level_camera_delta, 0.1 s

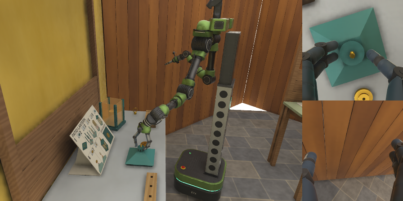R 232 477 2353, -37 37 85, 80 -33 50, 126, tips 0 -75 146, 12 74 147, -12 74 147. L -48 782 1159, -17 93 -34, -89 0 45, 49, tips 0 33 145, 12 -33 147, -12 -33 147. Base. Camera 875, 1 37 93, 100 -2 0

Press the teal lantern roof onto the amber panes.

R500500500500500500500i500500500m500500500 L501514500500500500491t500495500i500505500m500505500 B500500500
